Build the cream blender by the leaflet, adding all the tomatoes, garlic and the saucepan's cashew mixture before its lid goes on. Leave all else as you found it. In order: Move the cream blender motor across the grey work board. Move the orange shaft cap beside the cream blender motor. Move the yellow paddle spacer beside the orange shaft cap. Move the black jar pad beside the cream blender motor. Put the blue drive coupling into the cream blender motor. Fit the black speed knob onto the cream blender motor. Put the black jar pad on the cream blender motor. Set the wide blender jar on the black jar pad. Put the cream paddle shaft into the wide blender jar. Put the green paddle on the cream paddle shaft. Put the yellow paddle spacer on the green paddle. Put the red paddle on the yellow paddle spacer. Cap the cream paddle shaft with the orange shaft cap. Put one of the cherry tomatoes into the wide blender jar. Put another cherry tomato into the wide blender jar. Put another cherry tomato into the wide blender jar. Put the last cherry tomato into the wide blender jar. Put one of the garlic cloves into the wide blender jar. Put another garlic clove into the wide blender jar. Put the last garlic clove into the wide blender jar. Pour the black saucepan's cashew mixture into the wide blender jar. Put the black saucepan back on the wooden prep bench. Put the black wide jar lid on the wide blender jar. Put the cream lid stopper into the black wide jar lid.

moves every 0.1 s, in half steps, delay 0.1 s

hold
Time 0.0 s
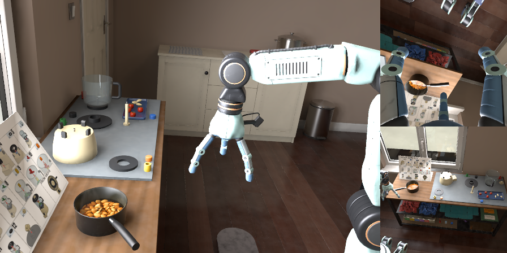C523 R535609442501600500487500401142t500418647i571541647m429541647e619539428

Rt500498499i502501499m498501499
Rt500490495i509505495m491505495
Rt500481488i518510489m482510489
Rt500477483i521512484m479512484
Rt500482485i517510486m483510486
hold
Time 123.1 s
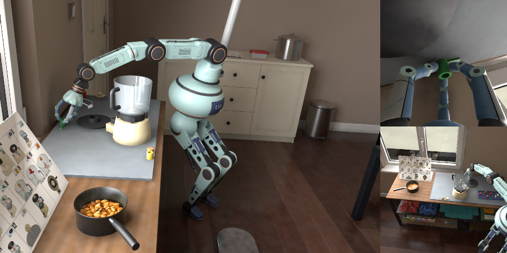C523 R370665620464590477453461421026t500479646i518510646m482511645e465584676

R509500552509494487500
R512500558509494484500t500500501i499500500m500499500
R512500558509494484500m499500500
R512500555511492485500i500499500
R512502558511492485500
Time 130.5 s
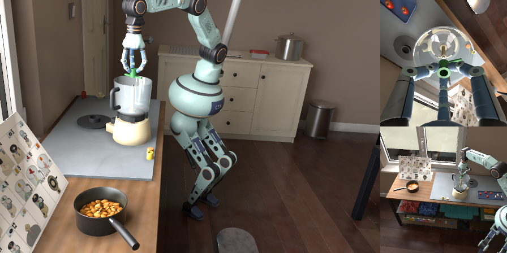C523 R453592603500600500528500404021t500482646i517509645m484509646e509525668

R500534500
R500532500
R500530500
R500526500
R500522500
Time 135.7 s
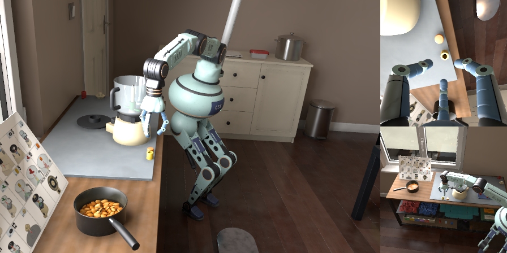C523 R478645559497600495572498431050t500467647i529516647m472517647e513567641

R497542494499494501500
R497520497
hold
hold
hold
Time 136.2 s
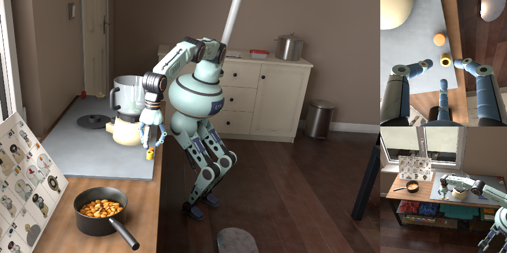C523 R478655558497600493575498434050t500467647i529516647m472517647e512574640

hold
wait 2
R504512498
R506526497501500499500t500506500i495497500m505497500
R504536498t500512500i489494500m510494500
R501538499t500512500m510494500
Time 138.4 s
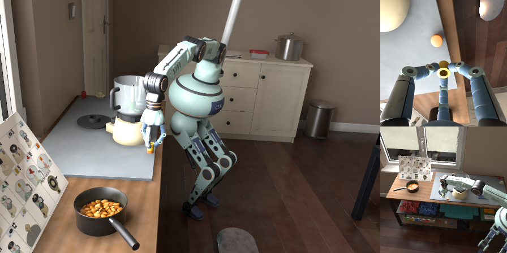C523 R479653558497600493573498432021t500482646i516510646m484510645e513571640

R502394513501508499500
R501394517500508500500
R497394521500510500500
R492398526501510499500
R484402535501510499500
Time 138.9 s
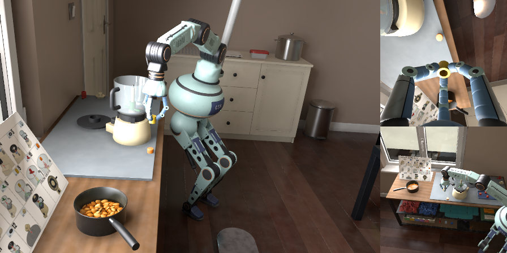C523 R479627561497600493568497427021t500482646i516510646m484510645e516553645

R479406543500510500500
R471414552500510500500
R463424564500510500500
R453440571503512500500
R448450577503512500500
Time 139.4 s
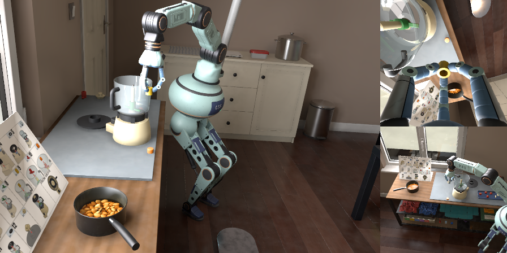C523 R474602573497600493561497421021t500482646i516510646m484510645e515535655

R445462580500510500500
R442470583500508500500
R448484577501508501500
R453498565501508501500
R469512545503508500500
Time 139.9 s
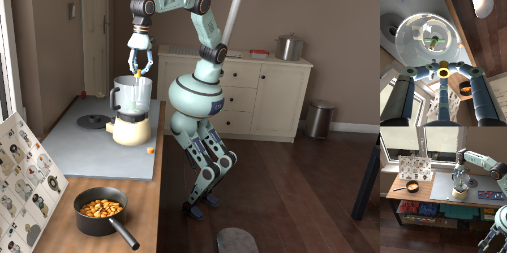C523 R458591596496600494552497415021t500482646i516510646m484510645e513523668

R484522523501506499500
R495516506500504500500
hold
hold
R500500500
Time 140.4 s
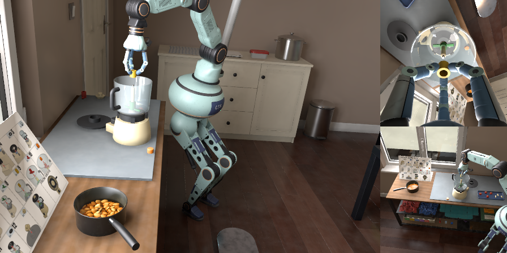C523 R453594602496600494548497412021t500482646i516510646m484510645e512521671

hold
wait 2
R501518501
R500534503
R500538503
R500536503
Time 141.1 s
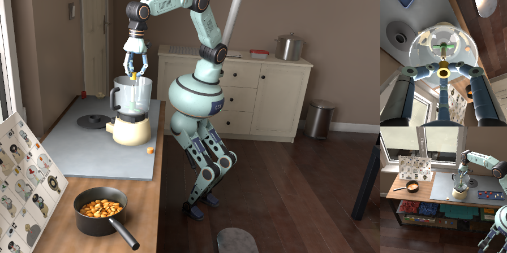C523 R453598603496600494548497412021t500482646i516510646m484510645e512521670

R499532501
R500530500
R500528500
R500524500
hold
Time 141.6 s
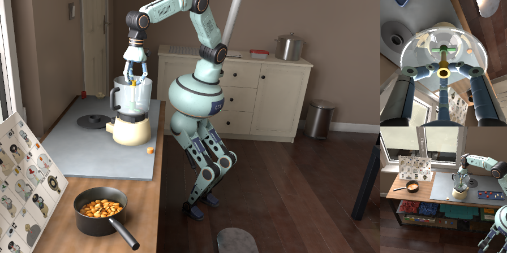C523 R453606603496600495548497412021t500482646i516510646m484510645e511522669

R500504500
hold
hold
R500512500
R500530500
R500548500
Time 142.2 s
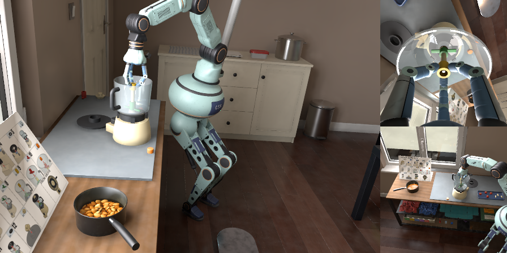C523 R453609603496600494548497412021t500482646i516510646m484510645e511523669

R500556500
R500548500
R500534500t500506498i491494496m509496496
R500518500t500502499i497498499m503499499
Rt500499500i501501500m499500500
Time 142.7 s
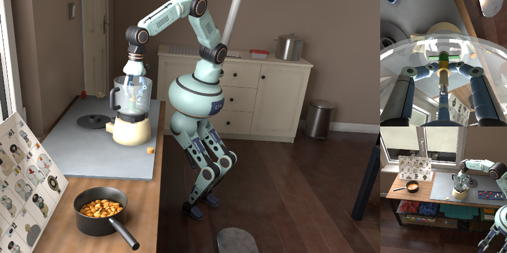C523 R453621603496600495548497412021t500481646i516510646m484510645e509526666

Rt500497500i502502500m497501500
Rt500495500i504503500m496502500
Rt500492500i507504500m493504500
Rm494503501
hold
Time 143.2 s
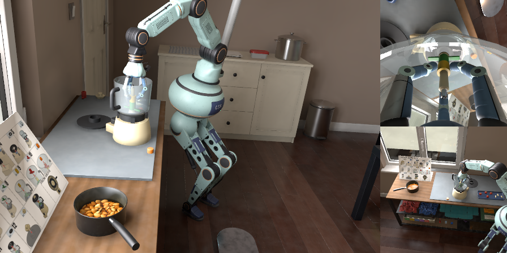C523 R453622603496600494548497412029t500477646i519512646m481511646e509527666

hold
hold
R500482500
R500460500
R500432500
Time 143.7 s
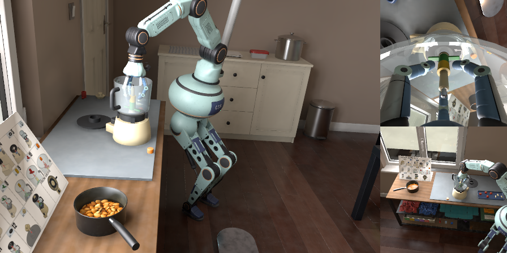C523 R453620603496600494548497412040t500472646i524515646m476514646e510526666

R501412501t500495500i504502500m496503500
R497406506500502500500
R489416515501504501500
R472438536503506500500
R455462560501508499500
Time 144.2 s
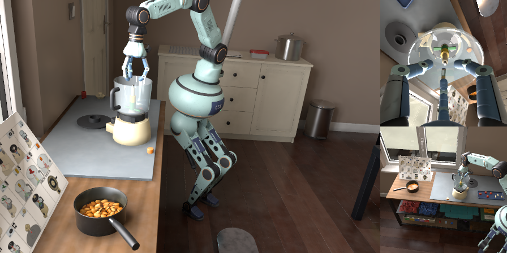C523 R452599604495600495547498412049t500467646i528516646m472516646e512521671

R442486580500508500500
R435506590501506501500
R434518589501504501500
R434524589501504501500
R437528589501504501500
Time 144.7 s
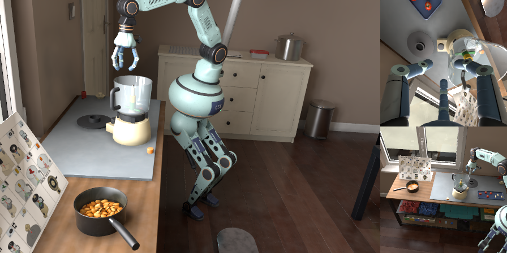C523 R437596625495600495542498409050t500467646i528517646m472517646e507516680

R437530589501506501500
R437530589501506501500
R435530587501506501500
R437530586501506501500
R437530586501506501500
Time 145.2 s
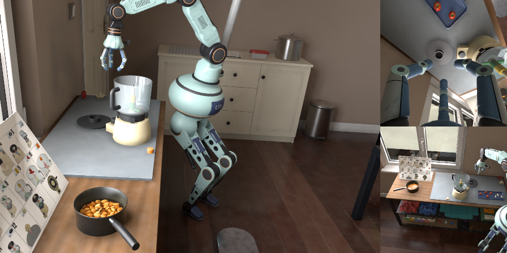C523 R421603646494600496538498407050t500467646i528517646m472517646e497517688

R438530587
R437530589501504501500
R435530587501506501500
R437530586501506501500
R437530589501506501500
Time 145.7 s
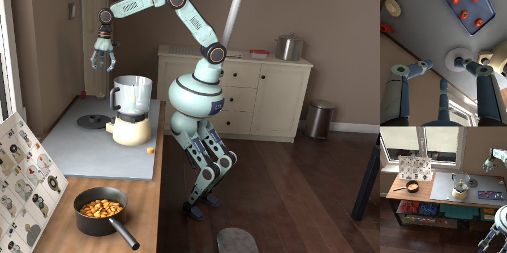C523 R402612672494600497533499406050t500467646i528517646m472517646e485522697

R437532589501506501500
R438532587501506501500
R437532586501506501500
R437532586
R439536586501504501500
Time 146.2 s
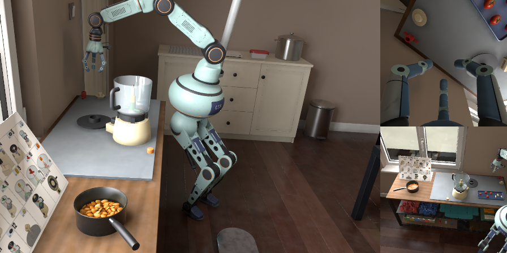C523 R385620696494600498528500404050t500467646i528517646m472517646e471533708

R439546583501506501500
R442554580501506501500
R446566573501506501500
R454574564501506501500
R465584549501506501500
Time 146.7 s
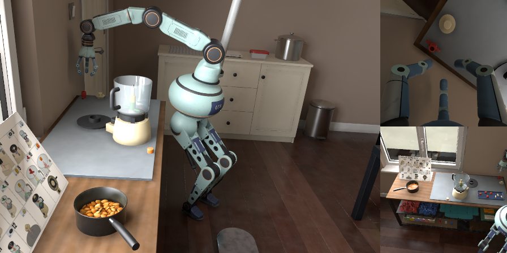C523 R370631715494600499524500403050t500467646i528517646m472517646e457552720

R476582532500506503500
R486566515500506503500
R495544506
R499522501
hold
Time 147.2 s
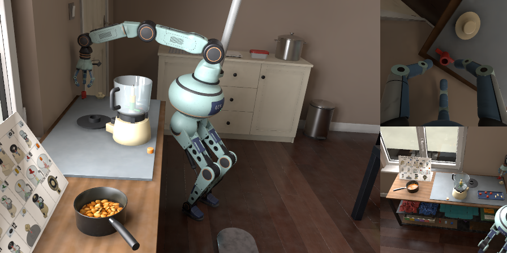C523 R363651725493600500519501402050t500467646i528517646m472517646e452570725

hold
hold
hold
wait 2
R500512497
R498526496t500505500i496497500m505497500
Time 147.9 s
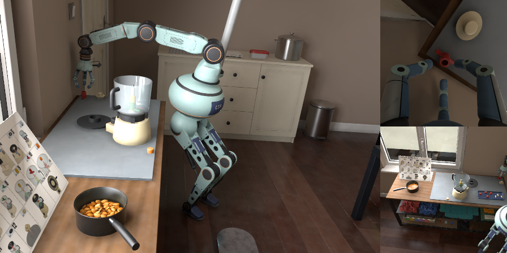C523 R363653725493600500518501402050t500467646i528517646m472517646e452570725

R498536496t500511500i491494500m510494500
R499538499i491494500m510494500
R499534499t500511500i490494500m509495500
R499528499t500502500i497498499m504498499
R500516500t500503500i497499500m503498500
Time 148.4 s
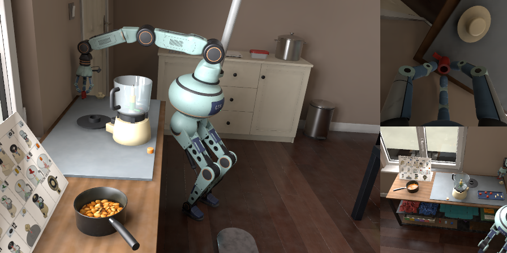C523 R363661725493600500518501402028t500478646i519511646m481511647e451576725

Ri497499499m503498499
Rt500506498i492496497m508495496
Rt500509496i487493494m513492493
Rt500510496i488493494
Rt500509496
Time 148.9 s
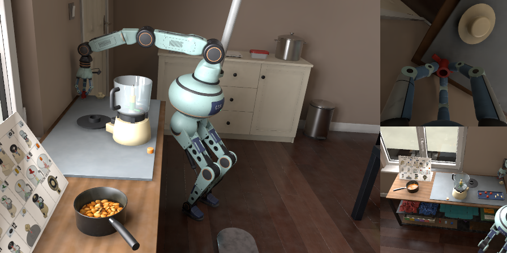C523 R363663725493600500518501402022t500481646i516510646m484509646e451577725

R500496500i489493494m512494494
R501482499501500499500
R503466494
R515448478500498500500
R530436459
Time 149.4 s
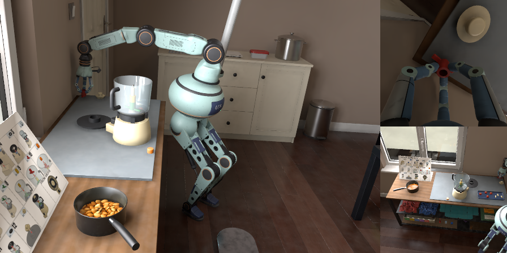C523 R363660724493600500518502402021t500481646i516509646m484509646e451575724

R542434443500498500500
R551440430500498500500
R555446423500498500500
R555450423500496497500
R557452424
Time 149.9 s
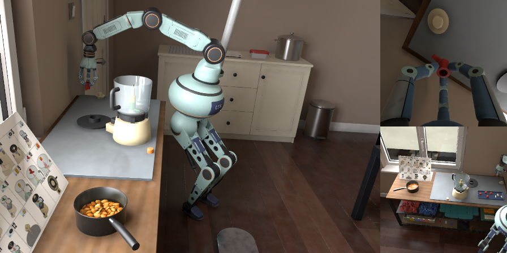C523 R374644708492600500521502402021t500481646i516509646m484509646e460549714

R558452423500498500500
R557452422500498500500
R557452422500496497500
R555454423500496497500
R557452422
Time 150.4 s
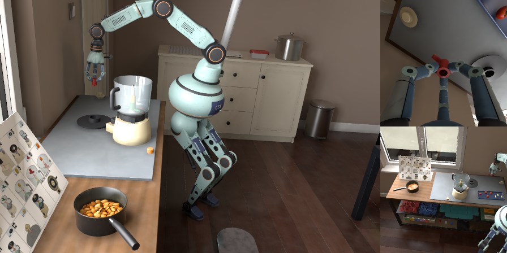C523 R389632690492600500523502403021t500481646i516509646m484509646e472533702

R557450422499498499500
R557452424499496499500
R555452423
R555454423500498500500
R557454422500496500500
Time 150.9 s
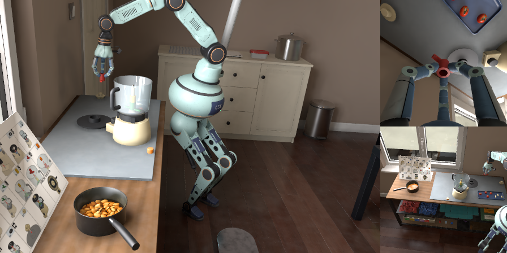C523 R404619669493600500526502403021t500481646i516509646m484509646e486523693

R557452422
R555452423500496497500
R557452422
R557452422499498499500
R558452423499498499500
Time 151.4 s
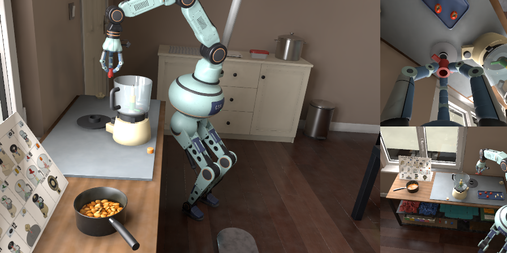C523 R419606648493600500528502404021t500481646i516509646m484509646e498518686

R557454424499496499500
R557454422
R557454422500498500500
R558458420500496500500
R559466419
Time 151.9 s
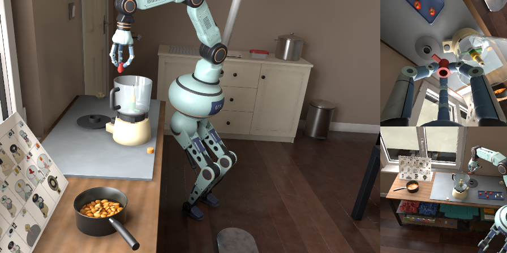C523 R435593627493600499530502405021t500481646i516509646m484509646e507517679

R559474419499496499500
R553494429499496499500
R545514440499496499500
R526528464
R509530484500498500500
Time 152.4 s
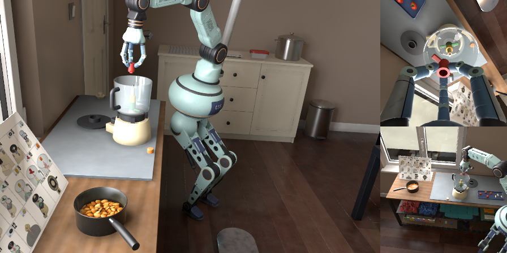C523 R452588605493600499534502406021t500481646i516509646m484509646e512521671

R503518497
hold
R500500500
hold
hold
hold
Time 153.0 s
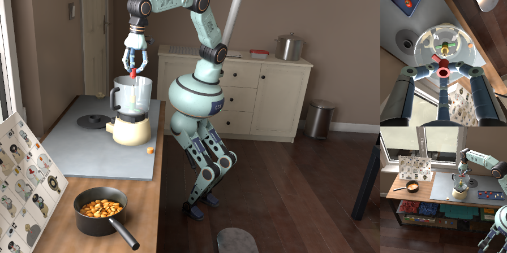C523 R453592603493600499535502406021t500481646i516509646m484509646e512522670

hold
R500518500
R500534500
R500538500
R501536499
R501532499
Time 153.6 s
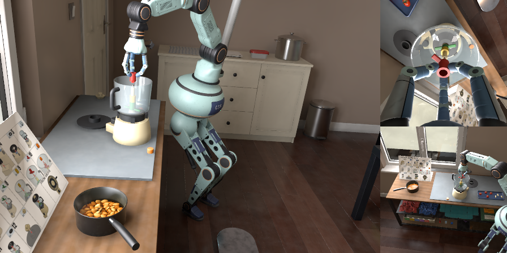C523 R453597603493600499535502406021t500481646i516509646m484509646e512522669

R500530500
R500524500
R500522500i489492494m511494495
R500512500
R500504500
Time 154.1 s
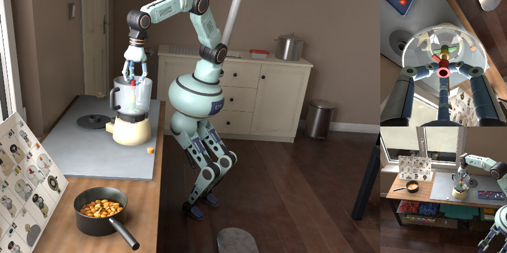C523 R453605602493600499535502406021t500481646i516509646m484509646e512524668

hold
hold
R500514500
R500528500
R500532500
R500528500t500507497i491495495m508496496
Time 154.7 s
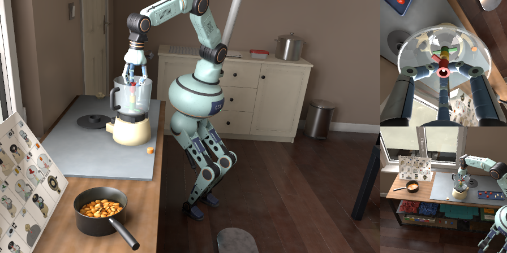C523 R453608602493600499535502406021t500481646i516509646m484509646e511524667

R500516500t500502499i497498499m503498499
R500506500t500499500i501500500m499500500
Rt500497500i503501500m497502500
Rt500495500i504502500m496503500
Rt500492500i507505500m492505500
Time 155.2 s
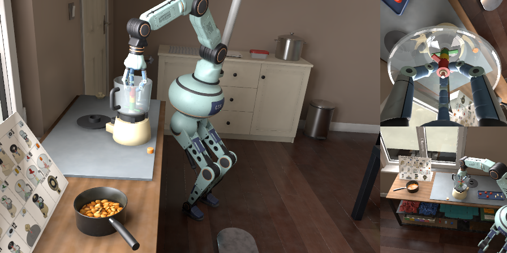C523 R453613602493600499535502406024t500479646i518509646m483510646e511525666

Rt500494500m494504500
hold
hold
Rm499500501
Rt500500501
hold
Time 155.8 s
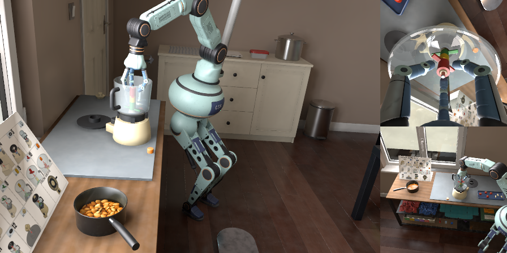C523 R453613602493600499535502406041t500472647i525514646m475514647e511525666

hold
R500484500
R500464500t500495500i504502501m496502500
R501446501
R502436504
R508426512
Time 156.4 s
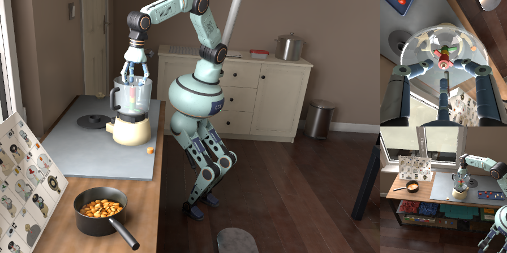C523 R453604603493600499535501406048t500467647i528516647m472516647e512524668

R515418519500498500500
R519410523
R519402526501498499500
R519398529
R519396529500498497500
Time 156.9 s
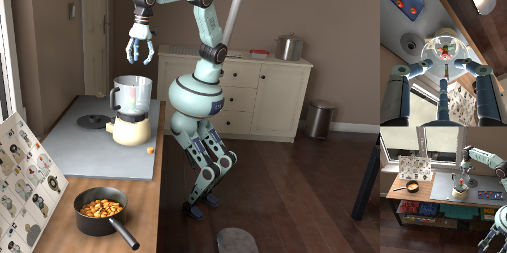C523 R457580608493600499536501407050t500467647i529516647m471516647e517516675

R521398528
R522398529501498499500
R525400526
R529402524501498499500
R542414520
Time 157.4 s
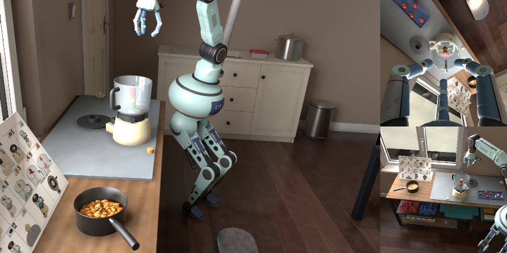C523 R464552616494600499537501407050t500467647i529516647m471516647e521510681

R556434514500498497500
R568474498
R574514485503496497500
R573552475
R565572468500498497500
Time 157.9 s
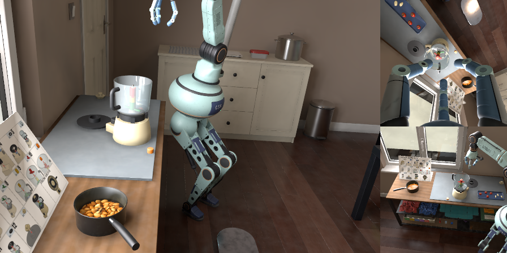C523 R480544616496600500540501408050t500467647i529516647m471516647e529506685

R558582467
R550588464
R541592462
R534596458500498497500
R524594457
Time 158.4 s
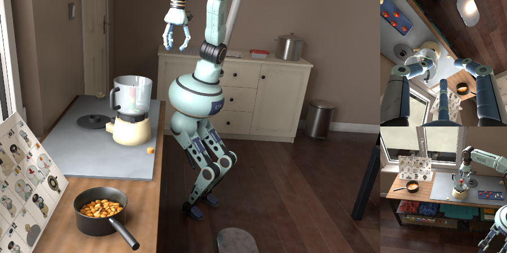C523 R494568607497600500540501408050t500467647i529516647m471516647e537506684

R514594456499498499500
R503594453
R493596452500498500500
R481594453500498500500
R473592453499498499500
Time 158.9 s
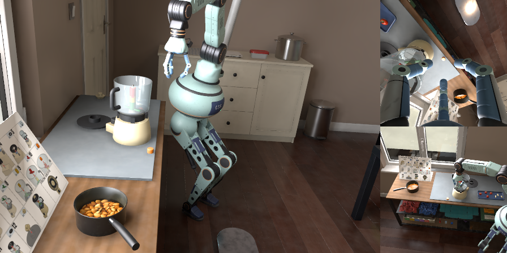C523 R496591595498600500542501409050t500467647i529516647m471516647e534513672

R466588452499498499500
R460586452
R459590453
R460590458499498499500
R463594460
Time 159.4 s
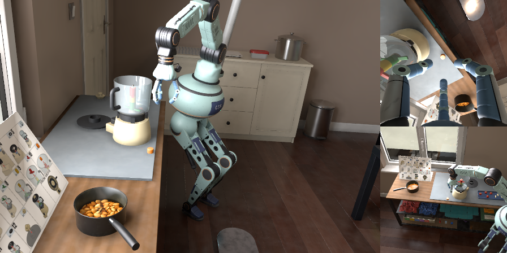C523 R486618581499600500543501410050t500467647i529516647m471516647e524529657

R466594463
R472598468
R476598473500498500500
R481594479
R488586486
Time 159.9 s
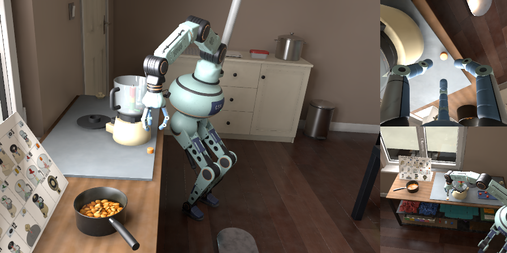C523 R479642573500600501544501410050t500467647i529516647m471516647e515551646

R494566495497498500500
R497544497
R499522501
R500506500
hold
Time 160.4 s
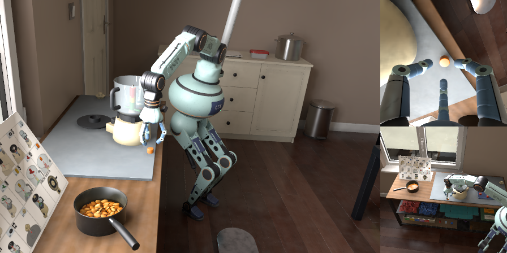C523 R477658571500600500546500411050t500467647i529516647m471516647e513562643

hold
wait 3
R500512500
R501526499501502499500t500507500i494497500m506497500
R503536497t500513500i489494500m511494500
R501538499500500500500t500513500i489494500m511494500
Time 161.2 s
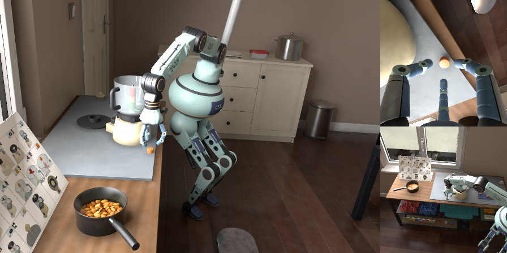C523 R477660571500600500545500411048t500468647i528516647m472516647e513563642

R500534500t500503499i496498499m504498499
R500528500t500507497i491495496m509495496
Rt500503499i496498499m503498499
R500504500t500507498i492495497m508495497
Rt500510497i488493495m512493495
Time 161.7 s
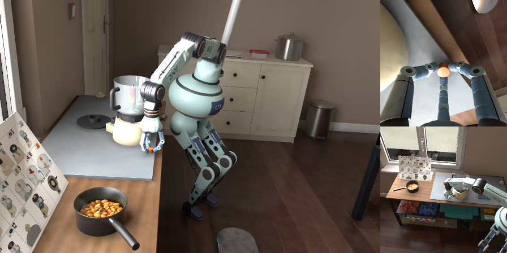C523 R477668571500600500545500411023t500480646i517510646m483510646e512569641

Rt500511495i487492493m514492493
Rt500510496
hold
R501500499
R500484500i487493494
R501464501
R501436501
